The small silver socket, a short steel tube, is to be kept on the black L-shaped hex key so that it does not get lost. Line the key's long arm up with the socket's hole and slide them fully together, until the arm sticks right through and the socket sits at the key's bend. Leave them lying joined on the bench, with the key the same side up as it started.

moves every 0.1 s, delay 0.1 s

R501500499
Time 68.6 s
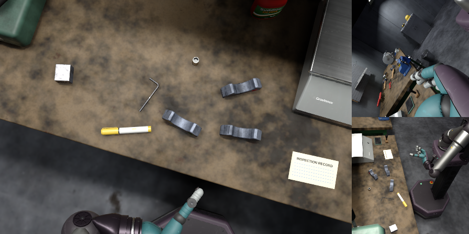C583 R520643219583499556556513418096t515488623i521606624m504606625r487607622l472604602e470576159

Rm500498500
Ri498500500m500481499r500489501l500498501
R501499499i496500500m500456485r500458494l502476507
Ri495500500m502445462r502437467l506446496
Rm502459456r503450448l507439468
Ri498500500m502483469r502477457l505462455
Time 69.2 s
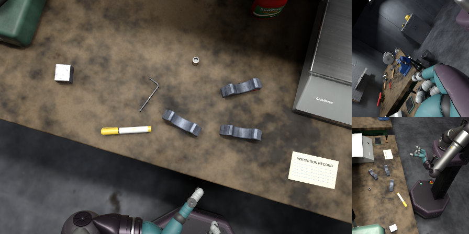C583 R520643219583499556556513418076t515488623i517605624m505552599r488550602l476562605e470576159

Rl501489465
Rm500499494l500500486
Rt500501500i500499500m500500496r500501495l500501494
R500501500501501501500t500512501i500489501m500500497
R500502503502503502500t500514501i500488501
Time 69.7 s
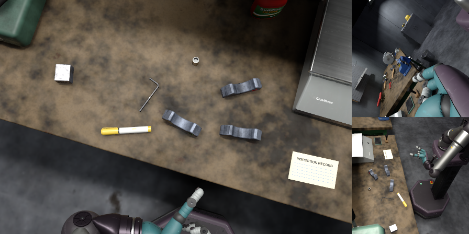C583 R520643219583499556556513418070t515489623i516604624m506544575r490540568l478539561e470576159

R498505507503505503500t500513499i500485495
R497508511504508505500t500511493i500486488
R495512516506512507500t500513485i500487483
R493514521508515509500t501511485i501490488
R492516525509517511500t501511489i501490494
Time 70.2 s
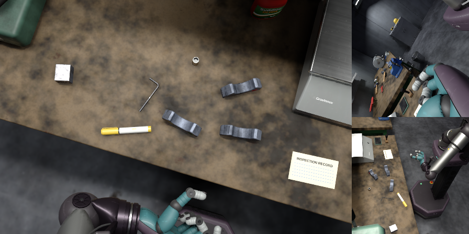C583 R518647223588502547545521413034t516513614i516579610m506544575r490540566l478539560e469579164

R492517526510518511500t501513495i501490499
R493518526510518511500t500508498i500498499l501500499
R493518526510518511500t501509498i501495498m500500497r500500498l501500498
R493517526510518512500t501505500i501495500m500500499r500500499l501500500
R493517526511518512500i500496501m500500501r500500501
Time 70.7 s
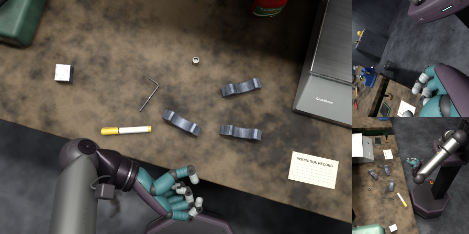C583 R515655233597511523517539410014t517527606i517569606m506544573r490540565l479539559e470587178

R493517526511518512500t500499500i500497501m500500502r500500501l500500501
R493517526510518512500t500499500m500500501
R493517525510518512500t500502498i501495498m500500499r500500499l500500499
R494517525510519512500t501510496i502489495m500500497r500500497l500500497
R494516525510519511500t500502499i500497499m500500499r500500499l500500499
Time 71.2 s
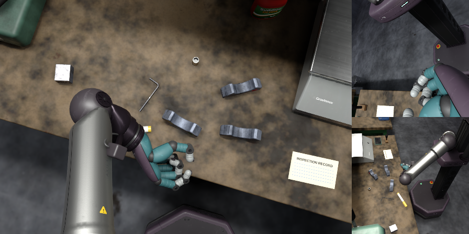C583 R511663244596527499485553416008t517530605i518563607m506543574r490540566l479539559e476596191

R494516525510519511500t500498502i499504502m500500501r500500501l500500501
R494517525510518511500
R494517525511518511500
R495517525511518512500m500500501
R495517525511519512500
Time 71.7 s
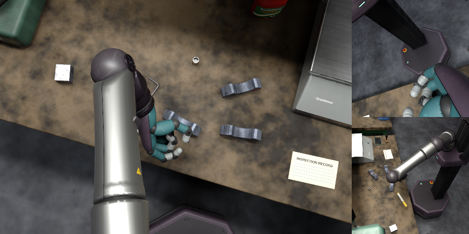C583 R508671255588543479455559433009t518530606i518564608m506543574r490540566l478539559e486605203

R495516525510519512500
R495516524510519512500
R495517524510518512500
R495517524511518511500
R495517524511519511500
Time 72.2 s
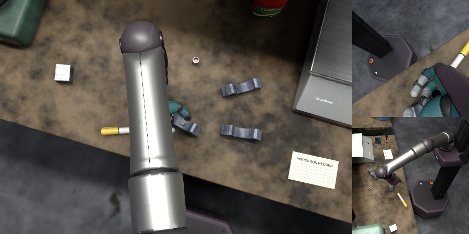C583 R504680266569563464427556461009t518530606i518565608m506543574r490540566l478539559e500616213

R495517524511519511500
R495517523511519512500
R495517523510518512500
R495517523510518512500
R495518523510519512500
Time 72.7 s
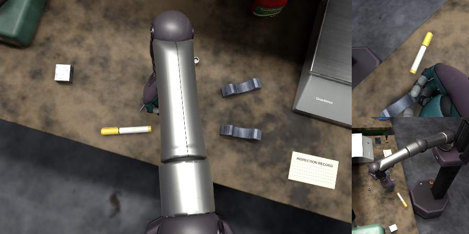C583 R501687276549577458413548487009t518530606i518565608m506543574r490540566l478539559e508621217

R495517523511519512500
R495518522511519512500
R495517522511519511500
R496518522511519511500e507496500
R496518522511519511500e508496501
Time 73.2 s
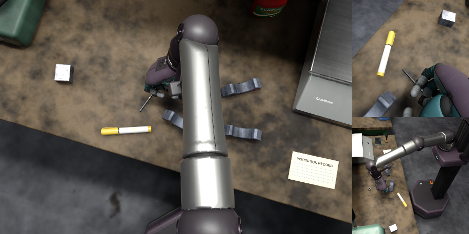C583 R498695286523589461407532519009t518530606i518565608m506543574r490540566l478539560e515622218

R495518522511519512500e508496500
R495517522511518512500
R496517521511518511500
R496516519510517510500
R496515516509515509500
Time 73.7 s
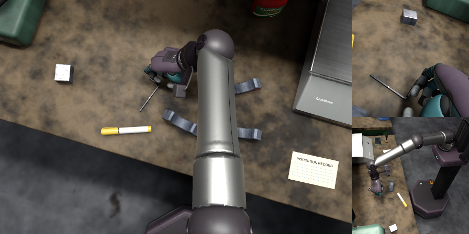C583 R495703296499596472412512547009t518530606i518565608m506543574r490540566l478539560e519620218

R497511512507512507500
R498508509505509505500
R499504505503505503500
hold
R500500499501501501500
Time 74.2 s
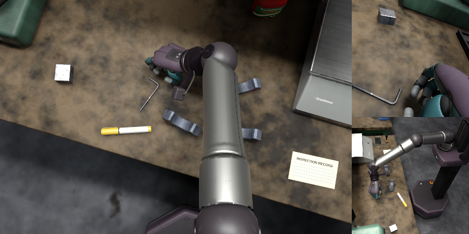C583 R493708302487597480420501560009t518530606i518565608m506543574r490540566l478539560e521620218

hold
hold
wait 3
R501498498
R501498497
hold
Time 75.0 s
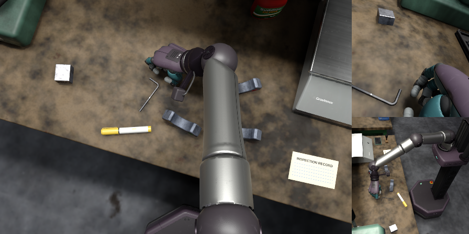C583 R493708302486597481420500560009t518530606i518565608m506543574r490540566l478539560e521619218

hold
hold
R496501493500499500500
R492504488
R486510482500498500500
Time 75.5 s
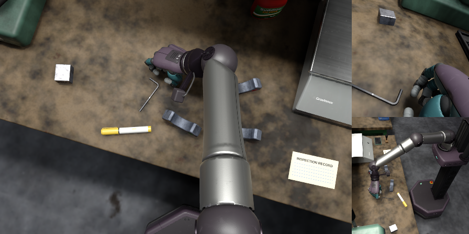C583 R492708301486597481420500560009t518530606i518565608m506543574r490540566l478539560e521619218

R485514480501498500500
R488516484
R494512490
R498507496
R500503498
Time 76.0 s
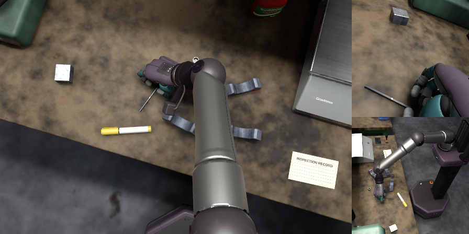C583 R487714295487597481419500558009t518530606i518565608m506543574r490540566l478539560e519616217

hold
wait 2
R501500499
R501502499
R501505499
R501506498
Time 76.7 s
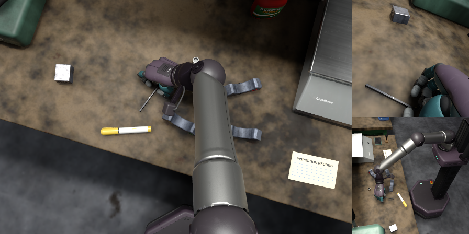C583 R487715295487597481419500558009t518530606i518565608m506543574r490540566l478539560e519616217

R500507498
R500499498
hold
Rt499499501
hold
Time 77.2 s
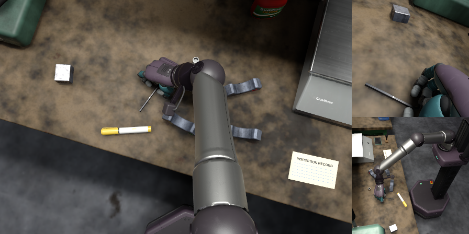C583 R487715295487597481419500558009t517530606i518565608m506543574r490540566l478539560e519617217

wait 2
Rt500505500i500495500
hold
Ri500495500
Ri500495500
Ri500495500
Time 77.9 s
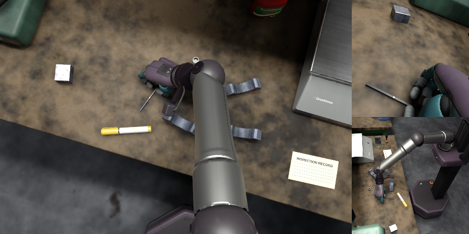C583 R487715295487597481419500558003t517534606i518560608m506543574r490540566l478539560e519617217

Rt500501500i500495500
R501500498t500502500i500495500
R501501498t500503500i500495500
R501502498t500503500
R500503498t500503500
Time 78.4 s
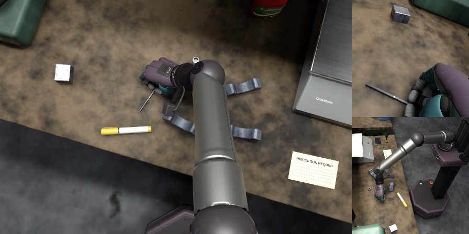C583 R487715295486597481419500558000t517537606i519553608m506543574r490540566l478539560e520617217

Rt500500499i500498499
Rt501502498i501496497m500500497r500500497l501500498
hold
R501502498t501503499m500500497r500500497l501500497
Rt500503499i500497499m500500497r500500497l501500497
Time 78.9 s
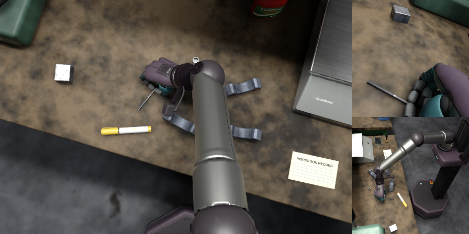C583 R487715295486597482419500558000t518537605i519552607m506543572r490540564l479539558e520617218

hold
Rm500500497r500500497l500500498
hold
Rt500504499i501496499m500500497r500501498l500501498
R501500498t501509496i502491495m500501498
R501498498t501510496l500501499
